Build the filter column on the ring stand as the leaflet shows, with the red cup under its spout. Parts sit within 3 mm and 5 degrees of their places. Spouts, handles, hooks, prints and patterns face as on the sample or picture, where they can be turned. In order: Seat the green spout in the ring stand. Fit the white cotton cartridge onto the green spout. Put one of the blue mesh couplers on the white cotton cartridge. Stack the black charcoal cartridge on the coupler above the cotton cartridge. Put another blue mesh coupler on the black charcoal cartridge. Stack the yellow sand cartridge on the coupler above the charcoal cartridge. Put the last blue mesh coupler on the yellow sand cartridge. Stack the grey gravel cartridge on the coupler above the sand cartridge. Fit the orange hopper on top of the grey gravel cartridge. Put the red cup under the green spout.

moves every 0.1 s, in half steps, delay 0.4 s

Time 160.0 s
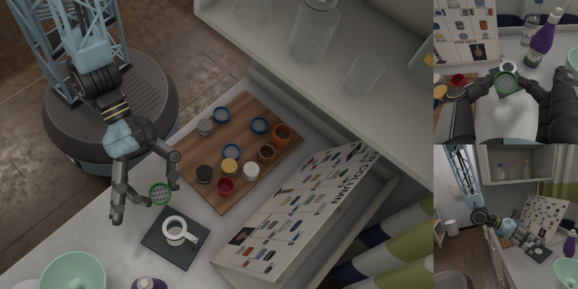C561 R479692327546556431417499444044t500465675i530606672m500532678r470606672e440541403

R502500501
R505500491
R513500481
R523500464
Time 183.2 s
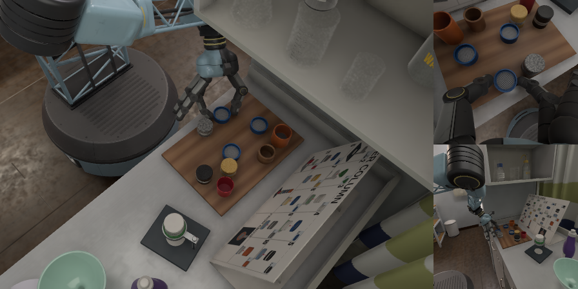C561 R517718400513579440403499476048t500463677i530625657m500534679r470625657e437606370

R488442487i500492506r500492506e461454501
R480442467500496500500i500492505r500492505e434448500
R472450446500492500500i500492505r500492505e414444504
R465460424500490500500i500492505r500492505e396444508
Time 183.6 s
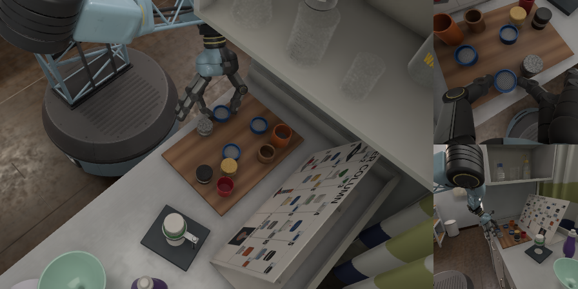C561 R517716400513579440403498476044t500464676i530618663m500532677r470618662e437604370

R462466410500488500500i500492505r500492505e385448513
R460470403500488500500i500492505r500492505e384452517
R459470401500488500500e390456523
R458470403500488500500e399460528
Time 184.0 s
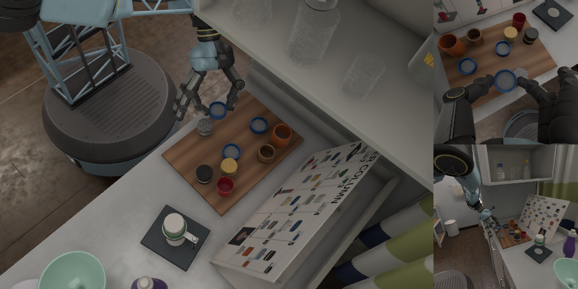C561 R513705393516579440404498473044t500464676i530608669m500532677r470608669e424593371

R458470403500488500500e404462532
R460470401501488498500
R460470403499488497500
R460468403498488499500e435468534
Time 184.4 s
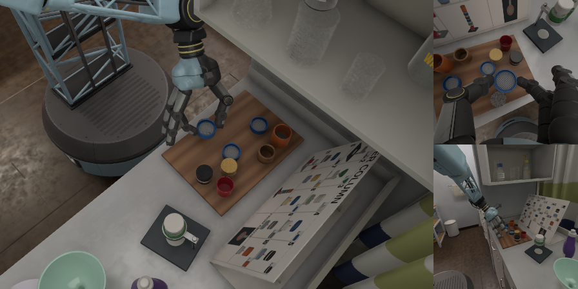C561 R505699376520579442406498465044t500464676i530600674m500532677r470600674e399582375

R460470403500488500500e444472531
R460472401500488500500e456474529
R464476403500490500500e469478523
R477488407498492499500
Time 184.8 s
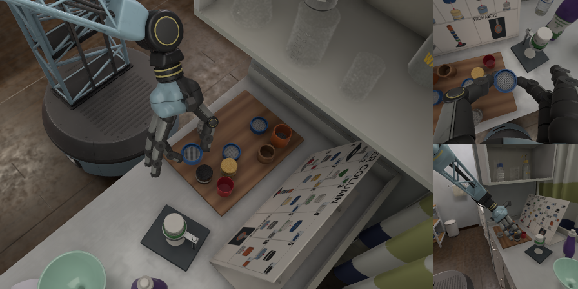C561 R495691351526579444410498456044t500464676i530598676m500532677r470598675e381574382

R492500413498494499500
R506512428500496500500
R512516447
R509514467
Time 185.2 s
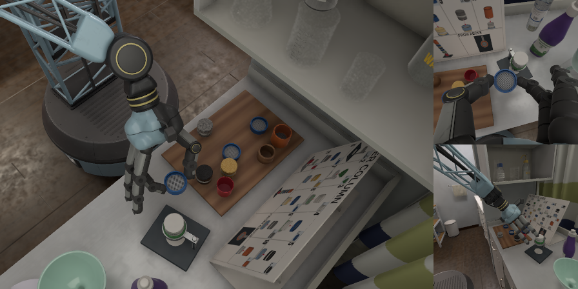C561 R488686333530579447414498449044t500464676i530598676m500532677r470598675e371568388

R508508484e501518490
Re496514494
hold
hold
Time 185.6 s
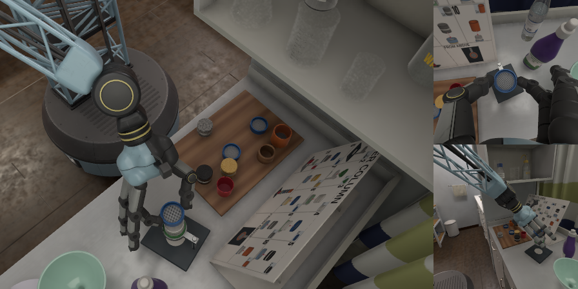C561 R487687315532579448416498445044t500464676i530598676m500532677r470598675e375570386

hold
R500500500
R500502500
R499506502
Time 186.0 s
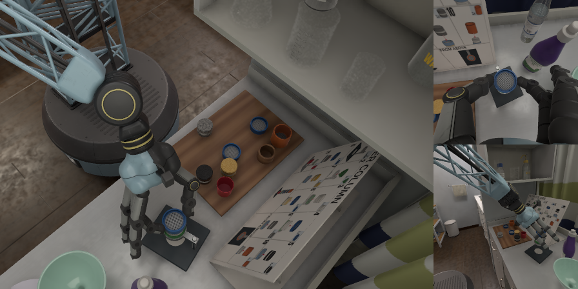C561 R488688312532579448416498445044t500464676i530598676m500532677r470598675e375572385

R499510502
R497510501
R499510502
R500510500
R500510500
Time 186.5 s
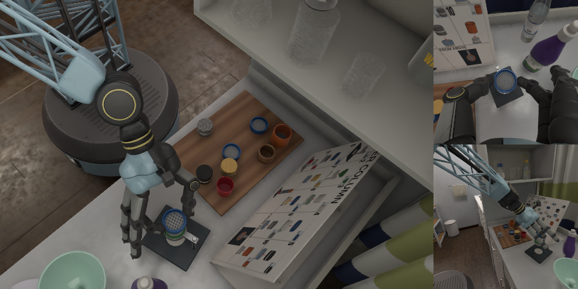C561 R488689312532579448416498445044t500464676i530598676m500532677r470598675e375573384

R500512500
R500514500
R500516500
R500518500
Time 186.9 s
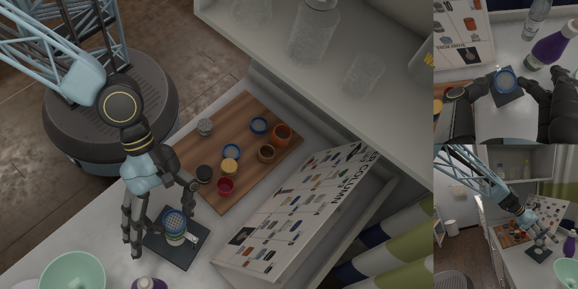C561 R488691312532579448416498445044t500464676i530598676m500532677r470598675e375574384

R500516500
R500500500500500500500
hold
hold
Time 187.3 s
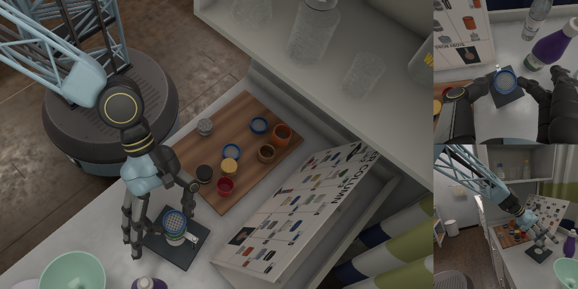C561 R488692312532579448416498445044t500464676i530598676m500532677r470598675e375575383

hold
R500502500
hold
Rt500515496i500501499m500478494
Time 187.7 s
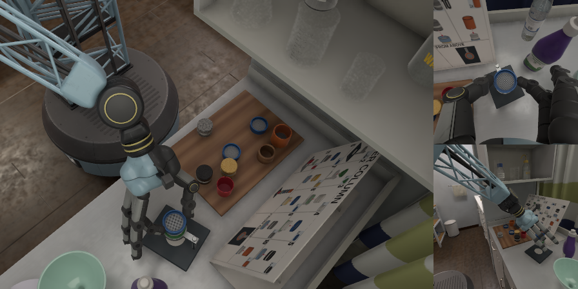C561 R488692312533579448416498445044t500464676i530598676m500532677r470598675e375575383

Rt500507499m500490498
R500504500t500499500i500500501m500500501
Ri500500501m500501500
R500502500t500499500i500499501
R500498500t500499500i500501499m500500499
Rt500498500m500501500
R500498500t500494500m500506500r500505497
Rt500492500i500513492m500509500r500514491
